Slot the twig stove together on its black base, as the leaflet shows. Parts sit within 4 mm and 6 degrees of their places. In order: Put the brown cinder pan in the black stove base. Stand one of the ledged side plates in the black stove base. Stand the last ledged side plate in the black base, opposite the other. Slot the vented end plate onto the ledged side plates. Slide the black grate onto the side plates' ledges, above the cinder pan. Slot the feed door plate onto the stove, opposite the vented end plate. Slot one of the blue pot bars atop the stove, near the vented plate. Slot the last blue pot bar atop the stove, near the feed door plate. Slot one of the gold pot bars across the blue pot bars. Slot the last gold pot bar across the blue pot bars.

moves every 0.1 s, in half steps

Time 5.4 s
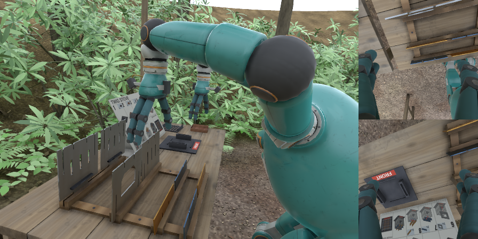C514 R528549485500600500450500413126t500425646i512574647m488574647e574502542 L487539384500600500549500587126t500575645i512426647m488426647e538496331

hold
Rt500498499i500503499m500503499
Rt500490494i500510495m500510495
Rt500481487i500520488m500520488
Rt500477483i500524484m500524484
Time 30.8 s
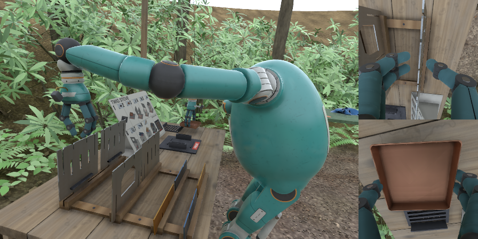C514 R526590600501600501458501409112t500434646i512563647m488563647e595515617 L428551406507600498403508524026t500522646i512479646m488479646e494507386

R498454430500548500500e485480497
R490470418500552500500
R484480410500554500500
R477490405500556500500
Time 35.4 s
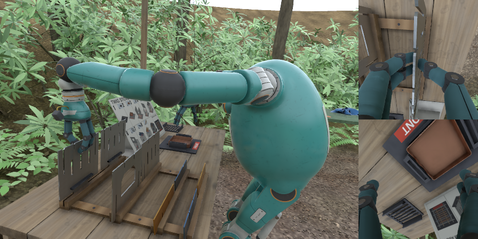C514 R516576552495600505425500434126t500425646i512574647m488574647e567514606 L428564406507600499403507524000t500506645i512491646m488491646e495512385

R526442554503440503500 Lt500477486i500518491m500518491
R528438557503440503500
R529434561503440503500
R529434564503440503500
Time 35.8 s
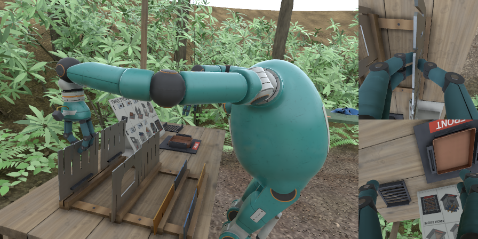C514 R522562565490599504462500408126t500425646i512574647m488574647e582504613 L428564406507600499403507524000t500505645i512491646m488491646e495512385

R530434566503440503500
R530434563503440503500
R528436560500440503500
R525440557500440503500e567466503
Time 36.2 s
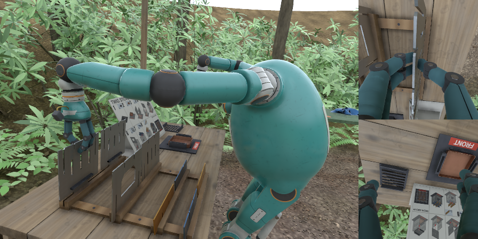C514 R528549577487599500501500400126t500425646i512574647m488574647e600496617 L428564406507600499403507524000t500505645i512491646m488491646e495512385

R524442555500440503500e562470501
R523442551500440503500e550476498
R522446549500440503500
R519446546498440504500
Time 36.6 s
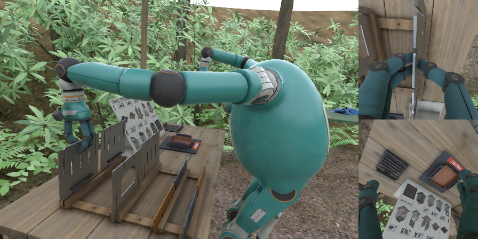C514 R534534589486599492549500413126t500425646i512574647m488574647e612490616 L428564406507600499403507524000t500505645i512491646m488491646e495512385

R520450543498440504500
R518450542497440503500
R517456540497442503500
R515474534498450501500
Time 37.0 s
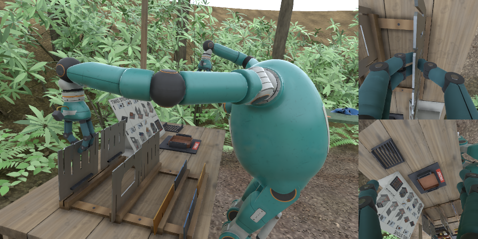C514 R538524598489598483582500443126t500425646i512574647m488574647e615489616 L428564406507600499403507524000t500505645i512491646m488491646e495512385

R511490527498462501500
R506498513500478500500
hold
hold
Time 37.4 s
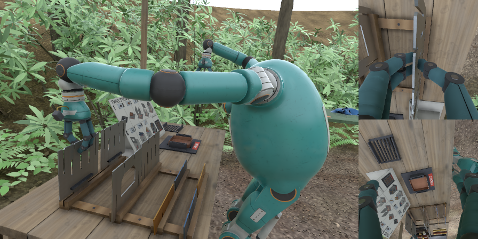C514 R539522602492598481591500459126t500425646i512574647m488574647e615489616 L428564406507600499403507524000t500505645i512491646m488491646e495512385

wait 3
L502496499
Lt500478487i500519491m500519491
hold
hold
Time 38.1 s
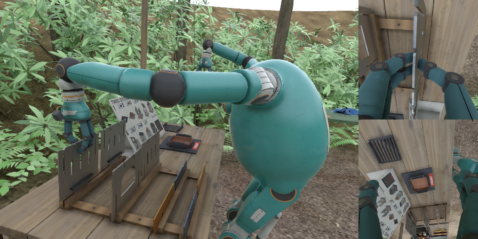C514 R539522602492598481591500459126t500425646i512574647m488574647e615489616 L428564406507600499403507524000t500505645i512491646m488491646e495512385

L504480499500502500500
L512462498500504500500
L528444503500510500500
L546442512500516500500
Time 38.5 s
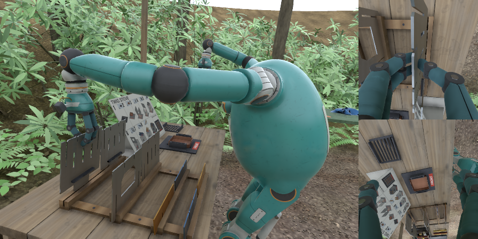C514 R539522602492598481591500459126t500425646i512574647m488574647e615489616 L432556406507600498405507530000t500506645i512491646m488492646e497509382

L558450533500522500500
R501502502 L564464557500526497500
L561478579500526497500
L554488593502524499500
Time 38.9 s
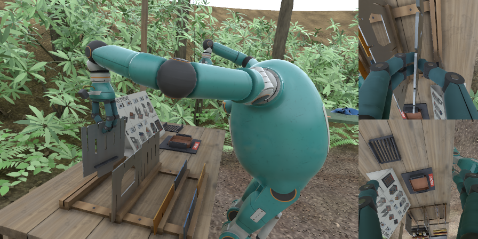C514 R539522602492598481591500459126t500425646i512574647m488574647e615489616 L445550420506600496412507547000t500506645i512492646m488492646e501505378

L552494599502524499500
L550494601502522499500
L548492600502520499500e475498533
L546494599502520499500e471492541
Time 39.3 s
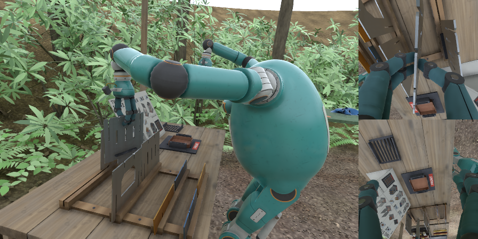C514 R539523602492598481591500459126t500425646i512574647m488574647e615490616 L456550441506600496421507561000t500506645i512492646m488492646e496507383

L546494602500520500500e471490547
L546494602500520500500e468492556
L545496600500520500500e468490562
L545496600502520499500e468494569
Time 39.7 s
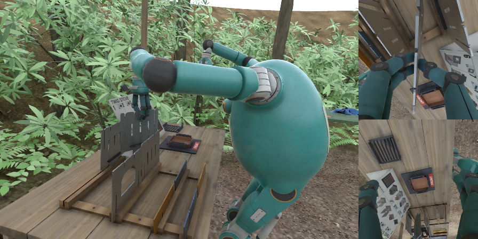C514 R539523602492598481591500459126t500425646i512574647m488574647e615490616 L466550463505600494431507572000t500506645i512492646m488492646e489505396

L546494602502522499500e471492575
L548492600502522499500e474486580
L546496599500522500500e478492584
L546494599500524500500e482496589
